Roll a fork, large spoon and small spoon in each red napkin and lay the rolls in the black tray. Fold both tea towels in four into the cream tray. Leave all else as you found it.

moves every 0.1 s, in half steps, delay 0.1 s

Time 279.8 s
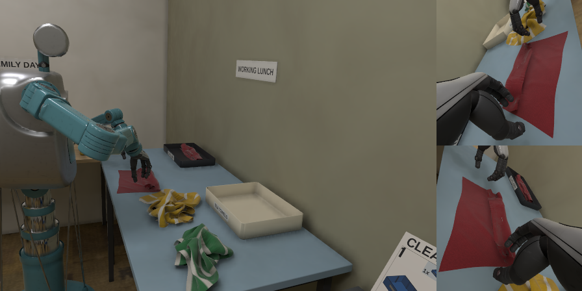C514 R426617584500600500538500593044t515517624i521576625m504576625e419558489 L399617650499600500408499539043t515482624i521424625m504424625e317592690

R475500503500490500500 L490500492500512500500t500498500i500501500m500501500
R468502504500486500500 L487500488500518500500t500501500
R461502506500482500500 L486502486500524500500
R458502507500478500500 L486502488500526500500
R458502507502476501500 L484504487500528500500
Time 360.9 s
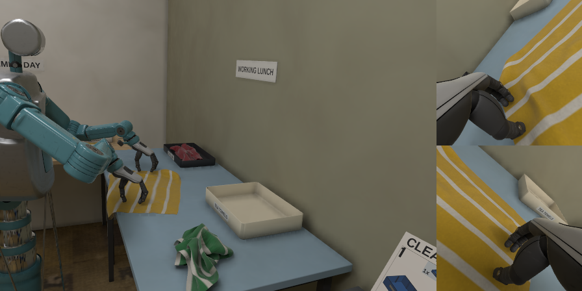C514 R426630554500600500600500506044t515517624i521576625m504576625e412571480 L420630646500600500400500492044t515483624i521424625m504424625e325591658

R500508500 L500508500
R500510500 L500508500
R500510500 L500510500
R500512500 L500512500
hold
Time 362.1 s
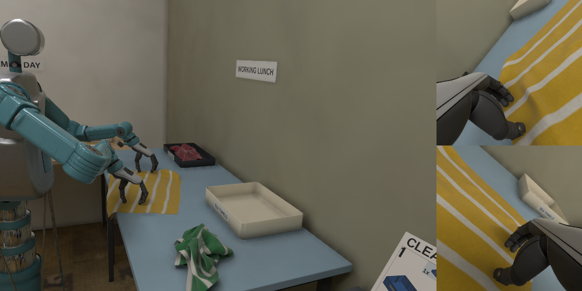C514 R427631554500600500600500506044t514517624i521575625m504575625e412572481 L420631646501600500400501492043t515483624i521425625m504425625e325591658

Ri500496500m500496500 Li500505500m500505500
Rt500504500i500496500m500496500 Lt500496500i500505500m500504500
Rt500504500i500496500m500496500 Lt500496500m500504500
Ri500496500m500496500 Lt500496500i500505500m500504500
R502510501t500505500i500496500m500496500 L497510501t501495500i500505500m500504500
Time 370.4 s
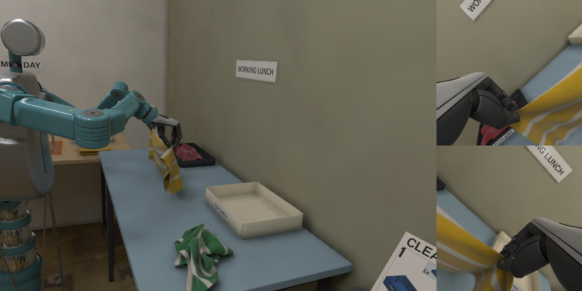C514 R463576563524597510589474537000t516533624i522547624m507547625e420546476 L427576650523597510411525463000t514464625i520451625m505450625e340578661

hold
hold
hold
hold
hold
hold
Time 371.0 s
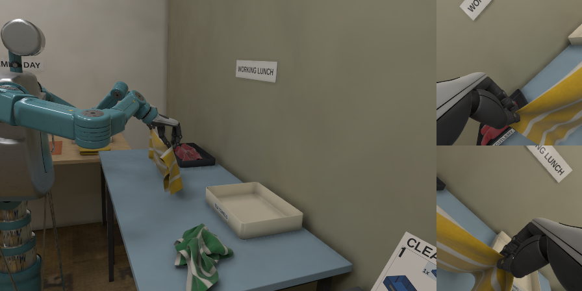C514 R463576563524597510589474537000t516533624i522547624m507547625e420546476 L427576650523597510411525463000t514464625i520451625m505450625e340578661

hold
hold
hold
R495500496 L495500496
R489500489501500498500 L489500489501500498500
R482500482 L481502484502500496500
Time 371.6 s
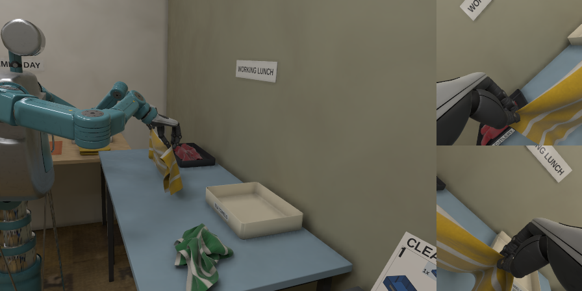C514 R463576562524597510589474537000t516533624i522547624m507547625e420546476 L427576649523597510411525463000t514464625i520451625m505450625e340578661

R475500477502500496500 L472502478502498496500
R466502471502500496500 L466502473500498496500
R462506467502502496500 L461504469500500494500
R457508467502502496500e484498461 L456506469502500494500
R456508469502500496500 L456508471502500496500
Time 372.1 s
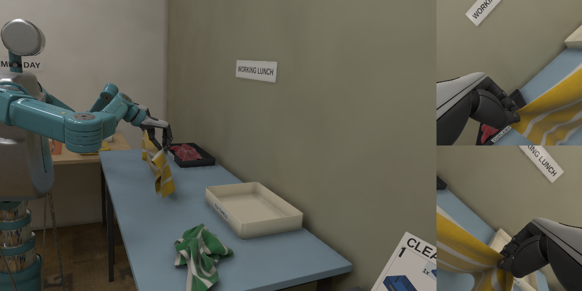C514 R454577555528595511588470536000t516533624i522546624m507547625e416546467 L417577642528595511412530463000t514464625i520451625m505450625e335583660

R457514472 L457516474e474512505
R460524475501500498500 L460524475
R464532481 L465532479
R470538483499500502500 L470538483
R482546491498500506500 L484544491498500504500
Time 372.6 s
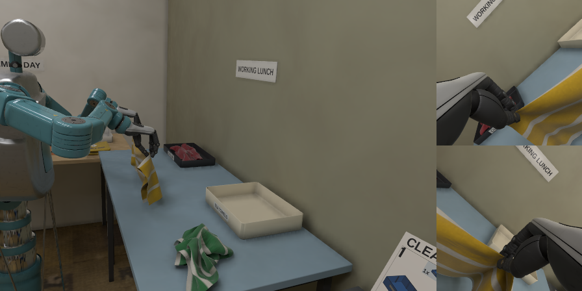C514 R444583549529595512588468536000t516533624i522546624m507547625e412548461 L408583636529595512412531463000t514464625i520451625m505450625e329587660

R497550501497500507500 L499548502497500507500
R510550513496500509500 L511550511496500509500
R515548517496500509500 L515550517495500511500
R518546520496500509500 L518548520495500511500
R521544522495500511500e512510529 L521544524496500509500
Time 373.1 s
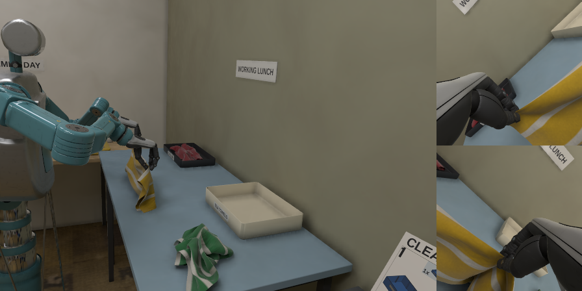C514 R445597551521597509590477537000t516533624i522547624m507547625e412554464 L409597638521597508410522462000t514464625i520451625m505450625e323590659

R524542525495500511500e514508529 L524540525496500509500
R526538526496500509500e513510531 L526538526496500509500
R528536527497500507500e512512533 L528536527496500509500
R530534527497500507500 L530534527497500507500
R531532530497500507500 L531532530497500507500
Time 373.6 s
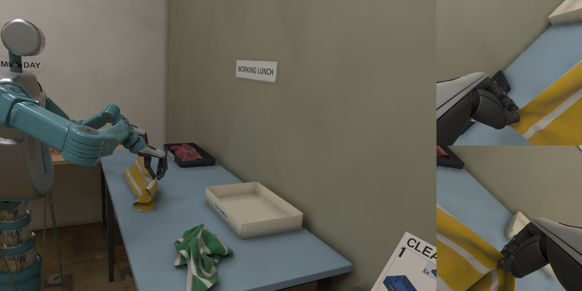C514 R451606557513599506592485537000t516533624i522547624m507547625e415556471 L415606644513599505409514462000t514464625i520451625m505450625e324590659

R530532532496500509500 L530532532497500507500
R533530531496500509500 L532530532497500507500
R532530532497500507500 L532530532496500509500
R530530532497500507500 L530530532496500509500
R530530534496500509500 L530530534496500509500
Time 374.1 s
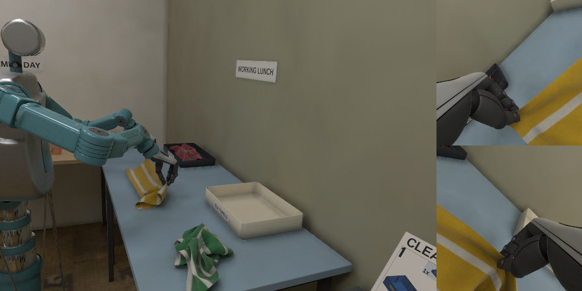C514 R459615565505600502592494538000t516533624i522547624m507547625e418559482 L423615652505600502408505461000t514464625i520451625m505450625e329588659

R530530534496500509500 L530530534496500509500
R530530534496500509500 L530530534496500509500
R529528535496500509500 L526530537496500509500
R527526539496500509500 L525526538496500509500
R524526542496498509500 L524524542496500509500
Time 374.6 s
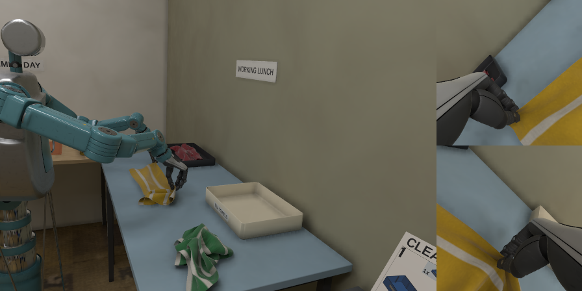C514 R467622574496600498593504538000t516533624i522547624m507547625e419562496 L430623661496600498408495461000t514464625i520451625m505450625e337585657

R521522543496500509500 L521522543496500509500
R514516540497500507500 L514518540497500507500
R507512535498500506500 L507512535498500506500
R504508528498500504500 L504508528498500504500
R503504519498500504500 L503504519498500504500
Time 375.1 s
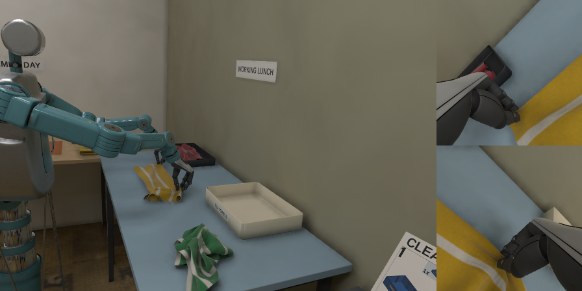C514 R470627584488599495592513538000t516533624i522547624m507547625e418562514 L434627672488599495409487462000t514464625i520451625m505450625e345579656

R501502509 L500502511
hold
R499500502
L500500500
hold
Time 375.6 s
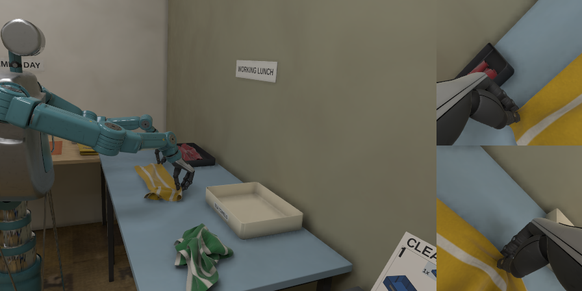C514 R470628586487599495592514538000t516533624i522547624m507547625e417562518 L434628673487599495409486462000t514464625i520451625m505450625e346578656

L500498500
R499490497501500498500e506490490 L499490497501500498500
R498478495502500496500 L499478497502500496500
R499462493502500494500 L496464494503500493500
R497452490503500493500 L496452490503500493500
R500438485505500489500 L497440486504500491500
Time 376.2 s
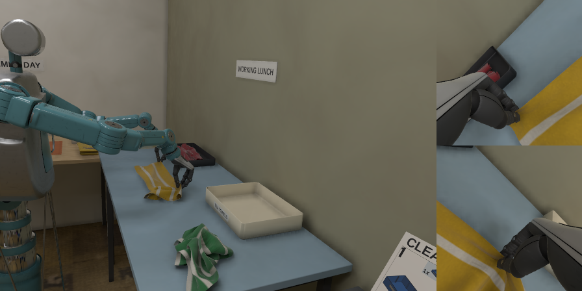C514 R470623586490599496592511538000t516533624i522547624m507547625e418560515 L434623673490599496408489462000t514464625i520451625m505450625e344578657

R501428481505500489500 L503428482505500489500e489490517
R506424474505500489500 L509424473505500487500
R511426468505500489500 L513424469505500487500
R515430463505500489500e508468449 L515430463505500489500
R518430462505500489500e507466451 L518430462505500489500
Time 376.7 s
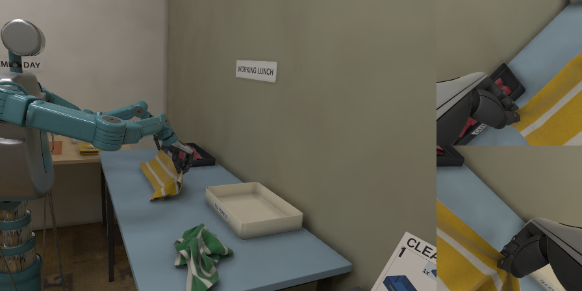C514 R472604579501600500592499538000t516533624i522547624m507547625e422552500 L436604667502600501408502461000t514464625i520451625m505450625e343576660

R520432463505500489500e504470454 L518430462505500489500
R520432463505500489500 L519432464505500489500
R521430465505500487500 L522430466505500489500
R522430468505500487500t502527489 L524432469505500489500
R523438475505500489500 L523438475505500489500
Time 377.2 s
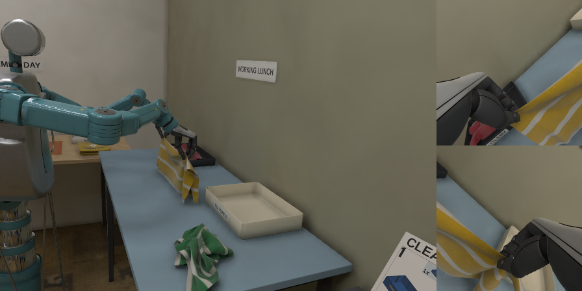C514 R477585570513599505592486538000t516533624i522547624m507547625e422545488 L441585657512599505409513461000t514464625i520451625m505450625e350571658

R523448481504500491500 L521448480505500489500
R516462487503500493500 L516462487503500493500
R512472492502500494500 L513472490502500494500
R506484496 L507484494
L503494499
